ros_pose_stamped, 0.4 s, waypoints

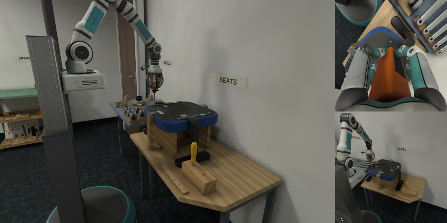R 529 75 396, -1 1 -100, 99 -16 -1, 39, tips 0 -29 146, 26 -7 145, 12 21 145, -19 22 145, -26 -8 145. Base. Camera -3 -1123 608, 45 84 -30, 88 -47 1
pose: {position: {x: 0.5295, y: 0.0750, z: 0.3964}, orientation: {x: -0.763, y: -0.646, z: 0.000, w: 0.008}}
gripper: {position: 0.0388}
thumb: {thumb_x: 0.0000, thumb_y: -0.0286, thumb_z: 0.1458}
index: {index_x: 0.0258, index_y: -0.0074, index_z: 0.1454}
middle: {middle_x: 0.0125, middle_y: 0.0211, middle_z: 0.1451}
ring: {ring_x: -0.0186, ring_y: 0.0223, ring_z: 0.1453}
little: {little_x: -0.0255, little_y: -0.0082, little_z: 0.1452}
base: {forward: 0.0000, left: 0.0000, turn_left: 0.000}

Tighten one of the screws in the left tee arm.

pose: {position: {x: 0.5278, y: 0.0749, z: 0.3896}, orientation: {x: -0.763, y: -0.646, z: 0.000, w: 0.010}}
gripper: {position: 0.0240}
thumb: {thumb_x: 0.0010, thumb_y: 0.0017, thumb_z: 0.1276}
index: {index_x: -0.0123, index_y: 0.0042, index_z: 0.1163}
middle: {middle_x: -0.0094, middle_y: -0.0126, middle_z: 0.1160}
ring: {ring_x: 0.0073, ring_y: -0.0094, ring_z: 0.1173}
little: {little_x: 0.0125, little_y: 0.0030, little_z: 0.1163}
base: {forward: 0.0000, left: -0.0002, turn_left: 0.000}
